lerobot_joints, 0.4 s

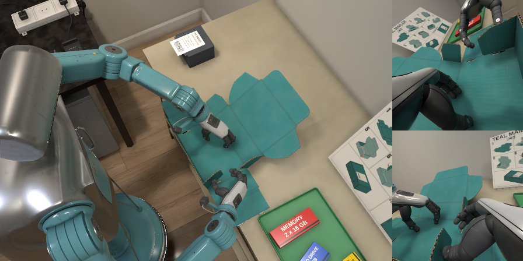R joints 9 29 -10 105 69 -48 22, 477 -150 54, -1 82 -57, 100 2 1, 49, tips 14 15 124, 21 79 125, 4 79 125. L joints 61 19 -73 86 44 -55 19, 525 -10 17, 0 0 -100, -69 72 0, 49, tips 15 -14 124, 21 -78 125, 4 -78 125. Torso joints 281. Base. Camera 267 -524 1209, 16 44 -89, 90 -44 -6
{"right_j1.pos": 9.1, "right_j2.pos": 29.1, "right_j3.pos": -9.9, "right_j4.pos": 105.1, "right_j5.pos": 69.0, "right_j6.pos": -47.7, "right_j7.pos": 21.6, "right_grip.pos": 51, "right_thumb_x.pos": 14.3, "right_thumb_y.pos": 15.1, "right_thumb_z.pos": 124.1, "right_index_x.pos": 21.4, "right_index_y.pos": 78.6, "right_index_z.pos": 125.3, "right_middle_x.pos": 4.0, "right_middle_y.pos": 78.8, "right_middle_z.pos": 125.2, "left_j1.pos": 61.2, "left_j2.pos": 18.5, "left_j3.pos": -73.2, "left_j4.pos": 85.5, "left_j5.pos": 43.7, "left_j6.pos": -54.5, "left_j7.pos": 18.9, "left_grip.pos": 51, "left_thumb_x.pos": 14.5, "left_thumb_y.pos": -14.4, "left_thumb_z.pos": 124.3, "left_index_x.pos": 21.4, "left_index_y.pos": -77.9, "left_index_z.pos": 125.1, "left_middle_x.pos": 3.6, "left_middle_y.pos": -78.1, "left_middle_z.pos": 125.1, "t1.pos": 280.8, "forward.pos": 0.0, "left.pos": 0.0, "turn_left.pos": 0.0}

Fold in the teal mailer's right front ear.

{"right_j1.pos": 5.4, "right_j2.pos": 25.1, "right_j3.pos": -13.2, "right_j4.pos": 111.6, "right_j5.pos": 58.3, "right_j6.pos": -46.8, "right_j7.pos": 28.9, "right_grip.pos": 48, "right_thumb_x.pos": 15.5, "right_thumb_y.pos": 17.3, "right_thumb_z.pos": 125.1, "right_index_x.pos": 21.4, "right_index_y.pos": 78.4, "right_index_z.pos": 125.3, "right_middle_x.pos": 4.0, "right_middle_y.pos": 78.0, "right_middle_z.pos": 125.4, "left_j1.pos": 60.0, "left_j2.pos": 18.4, "left_j3.pos": -73.6, "left_j4.pos": 84.3, "left_j5.pos": 42.6, "left_j6.pos": -52.8, "left_j7.pos": 19.0, "left_grip.pos": 34, "left_thumb_x.pos": 19.0, "left_thumb_y.pos": -26.9, "left_thumb_z.pos": 123.8, "left_index_x.pos": 20.4, "left_index_y.pos": -78.9, "left_index_z.pos": 126.1, "left_middle_x.pos": 3.2, "left_middle_y.pos": -76.8, "left_middle_z.pos": 125.3, "t1.pos": 280.1, "forward.pos": -0.1, "left.pos": -0.1, "turn_left.pos": 0.0}
